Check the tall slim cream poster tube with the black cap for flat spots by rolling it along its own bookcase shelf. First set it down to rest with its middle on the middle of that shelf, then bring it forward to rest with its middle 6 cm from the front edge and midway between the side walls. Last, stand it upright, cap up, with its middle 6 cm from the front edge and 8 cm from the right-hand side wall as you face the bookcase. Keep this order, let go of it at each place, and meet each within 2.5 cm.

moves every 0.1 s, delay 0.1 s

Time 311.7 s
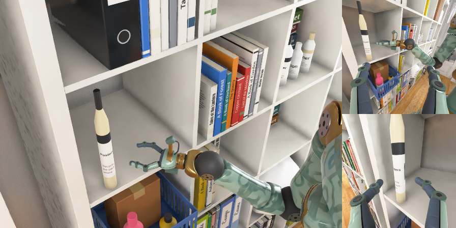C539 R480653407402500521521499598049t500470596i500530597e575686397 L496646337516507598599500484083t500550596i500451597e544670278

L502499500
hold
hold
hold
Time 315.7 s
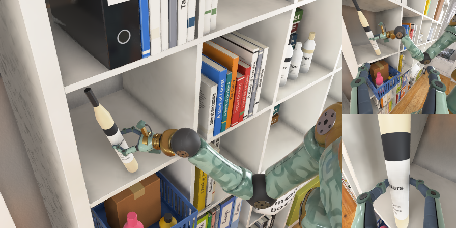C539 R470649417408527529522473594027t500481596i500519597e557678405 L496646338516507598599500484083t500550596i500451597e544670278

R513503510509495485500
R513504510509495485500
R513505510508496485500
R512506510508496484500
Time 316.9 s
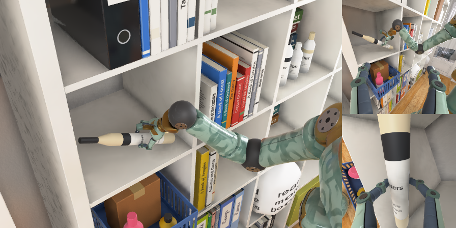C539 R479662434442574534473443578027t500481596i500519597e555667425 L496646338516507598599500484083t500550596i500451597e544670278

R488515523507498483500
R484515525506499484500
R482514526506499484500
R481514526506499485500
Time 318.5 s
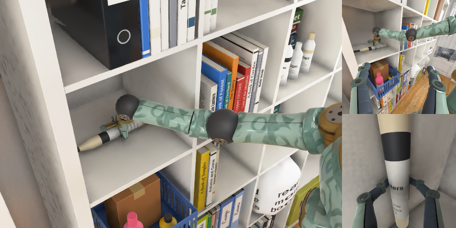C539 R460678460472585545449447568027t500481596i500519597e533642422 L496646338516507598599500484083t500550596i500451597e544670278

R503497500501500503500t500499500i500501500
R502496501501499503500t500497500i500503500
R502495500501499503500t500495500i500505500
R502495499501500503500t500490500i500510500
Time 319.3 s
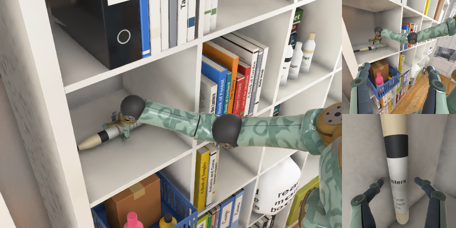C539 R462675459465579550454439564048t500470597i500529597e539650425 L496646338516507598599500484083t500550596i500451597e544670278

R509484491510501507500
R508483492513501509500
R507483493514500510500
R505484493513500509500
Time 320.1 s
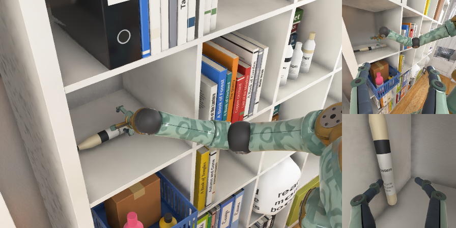C539 R465664454451553569469416544049t500470597i500529597e547658429 L496646338516507598599500484083t500550596i500451597e544670278

hold
hold
R498499504503500502500
R494500509506500504500
R489501516509500507500
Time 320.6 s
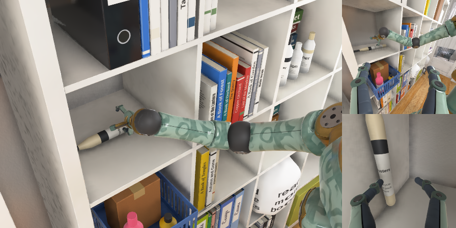C539 R464664456450549571471413540049t500470597i500529597e547657429 L496646338516507598599500484083t500550596i500451597e544670278

R484501522512500509500
R483502523514500510500
R484503522513500510500
R489507516509499507500
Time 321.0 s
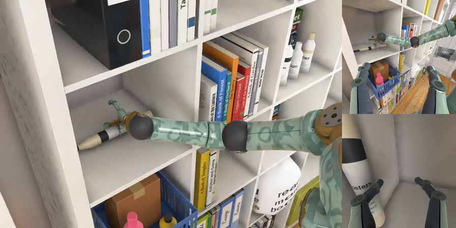C539 R456665466445527579484404522049t500470597i500529597e543655427 L496646338516507598599500484083t500550596i500451597e544670278

R494509509506499504500
R498509503
R503508498
R511508488500501500500
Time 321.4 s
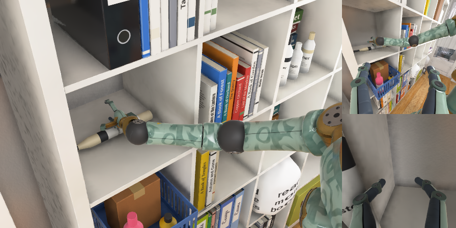C539 R454667468443521579488402517044t500474597i500529597e541653425 L497646337516507598599500484083t500550596i500451597e544670278

R519506477t500494499
R525502471t500491499
R526497469t500489499
R527493469t500489499
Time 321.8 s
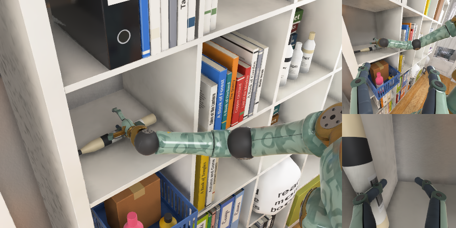C539 R462667457443521580488402517046t500473596i500529597e550662427 L496646338516507598599499484083t500550596i500451597e544670278

R526491470e516510504
R517492481t500497500
R507495493t500503501
R500496501t500505501
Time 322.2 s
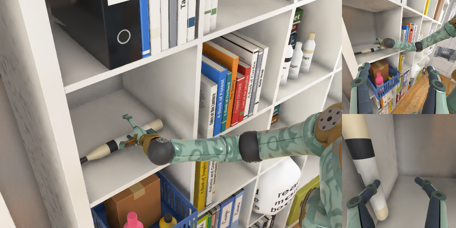C539 R469665448444521580488402517052t500466596i500529597e555665428 L496646338516507598599500484083t500550596i500451597e544670278

R498495505
R497496506
R497498505
R499499503
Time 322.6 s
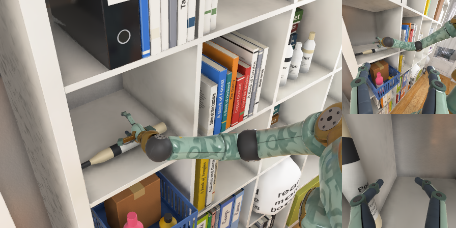C539 R468664451444521580488402517048t500470596i500529597e553664428 L496646338516507598599500484083t500550596i500451597e544670278

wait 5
R501499499
hold
hold
hold
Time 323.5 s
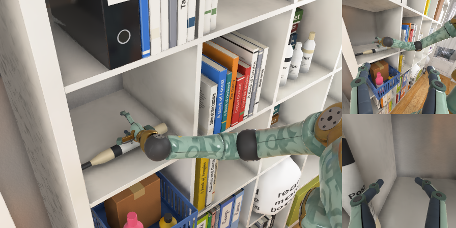C539 R467664451444521580488402517048t500470596i500529597e553664428 L496646338516507598599500484083t500550596i500451597e544670278

R499501502
R497503504
R496507505
R497511504
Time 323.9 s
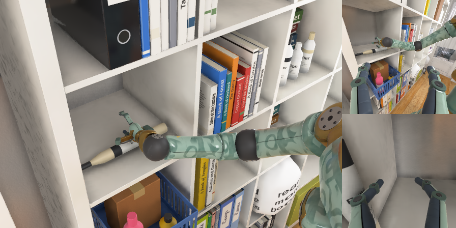C539 R466665452444521580488402517048t500470596i500529597e552664428 L496646338516507598599500484083t500550596i500451597e544670278

R499509502499499500500
R502508499
R508508492t500496500
R514506483t500493499
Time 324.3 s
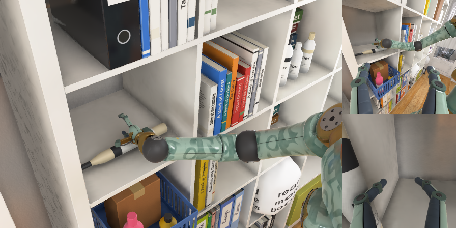C539 R467667450443522579487402518041t500477597i500529597e553665427 L497646337516507598599500484083t500550596i500451597e544670278

R518504478t500490499
R520501477t500488499
R520497476t500488500
R520494476t500489500
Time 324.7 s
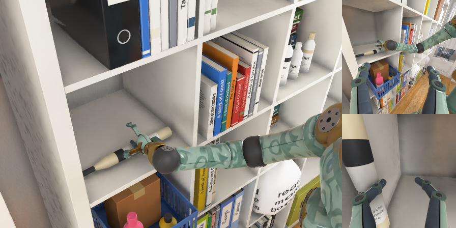C539 R473668442443522579487402518045t500474596i500529597e557668426 L496646338516507598599500484083t500550596i500451597e544670278

R519495478499501499500t500490500e505504498
R517497481496501497500
R516502483492500494500t500501500
R514508485489500492500t500505500
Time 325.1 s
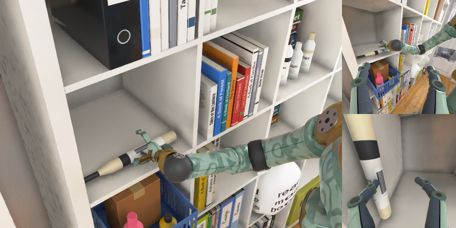C539 R481667432445530578483405524055t500464596i500529597e560671425 L496646338516507598599500484083t500550596i500451597e544670278

R508512491487500491500t500506501
R502513499486500490500t500504500
R499510503485499489500
R498504504485499489500t500501500
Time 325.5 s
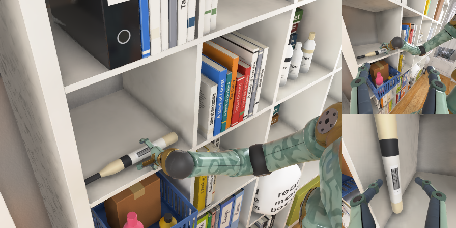C539 R482673430451553569468415543049t500470596i500529597e559672423 L496646338516507598599500484083t500550596i500451597e544670278

R499499503485499490500
R500496502485499490500
R502493500485499489500
R503490498486499490500
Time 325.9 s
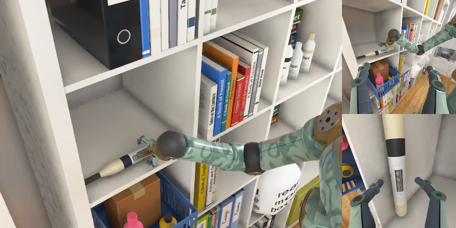C539 R482672431460575554455433560048t500470596i500529597e554669422 L496646338516507598599500484083t500550596i500451597e544670278

R503490498489499492500
R502492498492499494500
R502496499
R502498500499500499500
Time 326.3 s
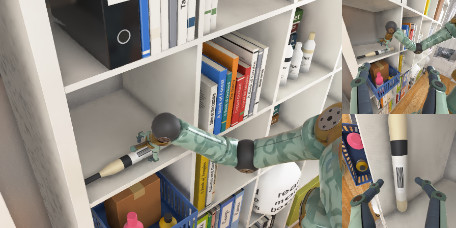C539 R483669430467584543449446567048t500470596i500529597e550666421 L496646338516507598599500484083t500550596i500451597e544670278

hold
hold
R500502502499500500500
R499505504498500499500
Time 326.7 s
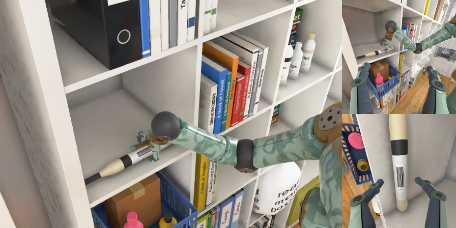C539 R482669430468584543449446567048t500470596i500529597e550666421 L496646338516507598599500484083t500550596i500451597e544670278

R497509506497500498500
R495512508496500497500
R495513509495500497500
R495512509495501497500
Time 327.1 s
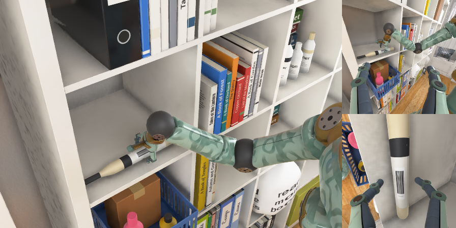C539 R480675433471588538447453570048t500470596i500529597e549666421 L496646338516507598599500484083t500550596i500451597e544670278

R496509506497500498500
R498506504498500499500
hold
hold
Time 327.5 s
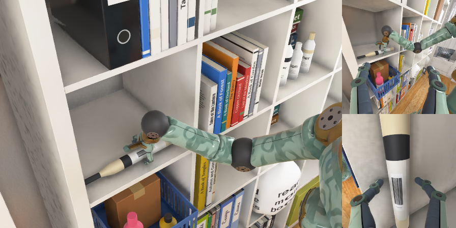C539 R479678435473590534446456572048t500470596i500529597e548665421 L496646338516507598599500484083t500550596i500451597e544670278

R501500500
hold
Rt500504500i500495500
R501500500500500499500
R501500501t500505500i500495500
R501500501t500505500i500495500
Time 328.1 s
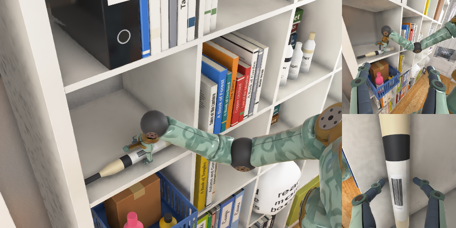C539 R478678435474590534446457572040t500474596i500525597e548665421 L496646338516507598599500484083t500550596i500451597e544670278

R501500500t500505500i500495500
R501500500t500505500i500495500
Rt500505500i500495500
Rt500505500i500495500
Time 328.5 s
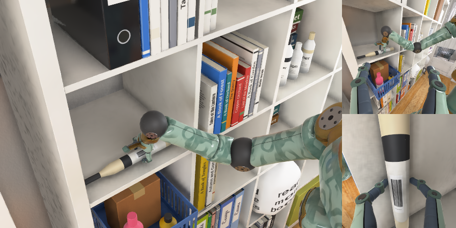C539 R478678435474590534446457572030t500480597i500520597e548665421 L496646338516507598599500484083t500550596i500451597e544670278

Rt500501500i500498500
Rt500506498i500490497
Rt500510496i500483494
Rt500513495i500479492
Ri500481493
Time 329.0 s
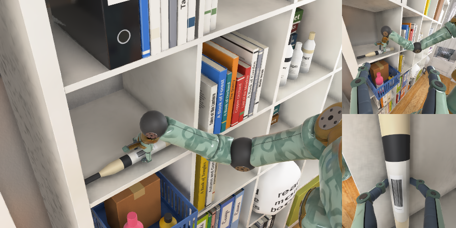C539 R478678435474590534446457572027t500481596i500519597e548665421 L496646338516507598599500484083t500550596i500451597e544670278

R502496500501500501500t500514496i500481493
R503492500502499502500
R503487501502499504500
R503484501501500507500
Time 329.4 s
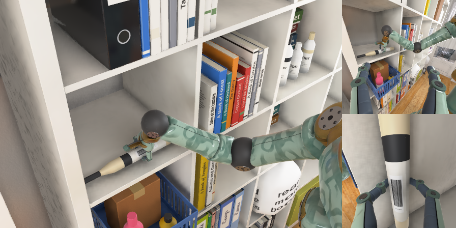C539 R479676436471589536446454571026t500481596i500519597e548665421 L496646338516507598599500484083t500550596i500451597e544670278

R504481501500501511500
R504480500498501515500
R503481500496501517500e510505504
R503482501495501518500
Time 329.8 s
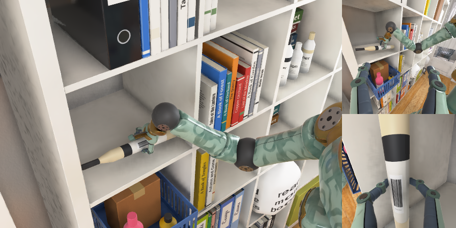C539 R479668436454582534458446573026t500481596i500518597e552667423 L496646338516507598599500484083t500550596i500451597e544670278

R503483501495502518500
R504483501495503518500
R506483502495503518500
R507484503495503517500
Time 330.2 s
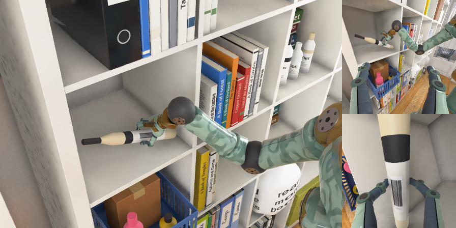C539 R480661437434569530476443578026t500481596i500518597e557671423 L496646338516507598599500484083t500550596i500451597e544670278

R507486504494504517500
R507487504494504517500
R507487504494504517500
R508488503494505517500
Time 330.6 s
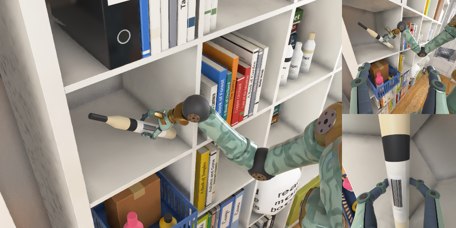C539 R482655438422555529492446584026t500481596i500518597e561674421 L496646338516507598599500484083t500550596i500451597e544670278

R508489504494506517500
R508490504494506516500
R508492504493506516500
R508493504493506516500
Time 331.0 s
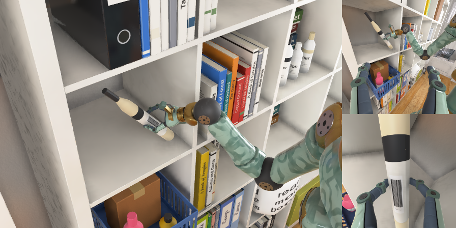C539 R485650440412535532515457589026t500481596i500518596e567679414 L496646338516507598599500484083t500550596i500451597e544670278

R508494504493506516500
R508495504492506516500
R508496504492507515500
R507497504492507515500
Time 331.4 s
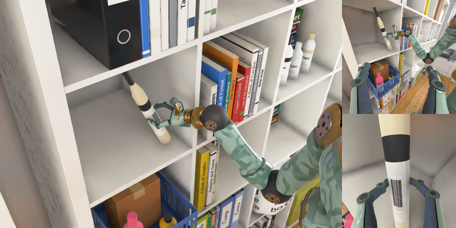C539 R488648442409518538532473591026t500481596i500519596e570683406 L496646338516507598599500484083t500550596i500451597e544670278

R507498504491507515500
R508500504491507514500
R508503504492506512500
R507505504493505510500
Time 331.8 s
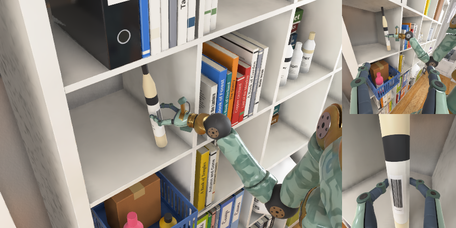C539 R491648444411505545545493589026t500481596i500519596e571685397 L496646338516507598599500484083t500550596i500451597e544670278

R504507502495503507500
R503508501498502504500
R502506500
R501503500
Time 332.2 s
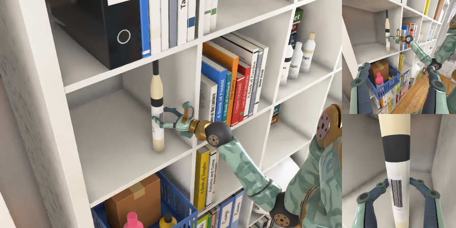C539 R492652445412501548548500588026t500481596i500519596e573685393 L496646337516507598599500484083t500550596i500451597e544670278

hold
R501500500
hold
hold
Rt500507498i500490498
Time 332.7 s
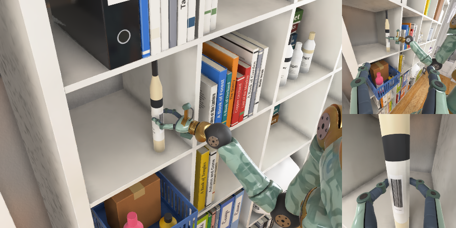C539 R492652445412500548548500588026t500481596i500519596e573685392 L496646337516507598599500484083t500550596i500451597e544670278

Rt500499500i500499500
Rt500498500i500502500
Rt500496500i500504500
Rt500490500i500510500
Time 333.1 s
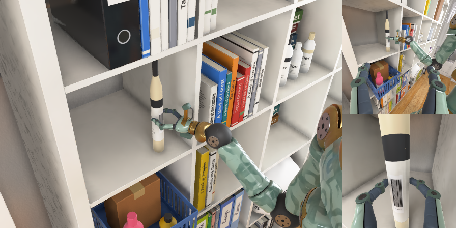C539 R492652445412501548548500588031t500479596i500520597e573685392 L496646337516507598599500484083t500550596i500451597e544670278

Rt500489500i500511500
Rt500492500i500508500
hold
hold
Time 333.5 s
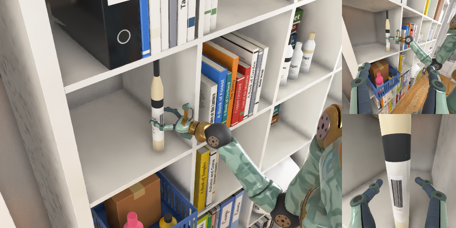C539 R492652445412501548548500588052t500468597i500531597e573685392 L496646337516507598599500484083t500550596i500451597e544670278

hold
Re504501509
Re509502518
Re511501522
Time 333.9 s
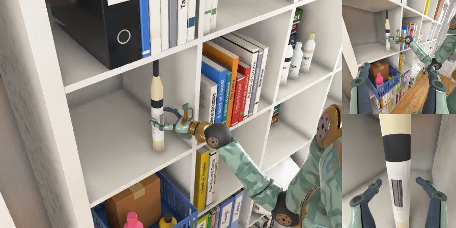C539 R492652445412501548548500588052t500468597i500531597e575686396 L496646337516507598599500484083t500550596i500451597e544670278

Re511499522
R503500500
R506500498
R512499494
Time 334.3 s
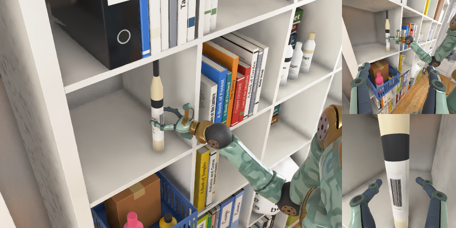C539 R493652444412501548548500588052t500468597i500531597e579686401 L496646338516507598599500484083t500550596i500451597e544670278

R517499490
R523499485e520504490
R528499479
R529499475
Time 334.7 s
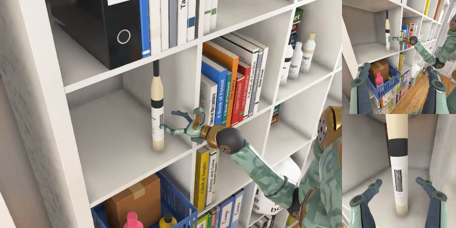C539 R502652438412501548548500588052t500468597i500531597e588687396 L496646338516507598599500484083t500550596i500451597e544670278

R526499473
R520499477
R513499485
R507500493
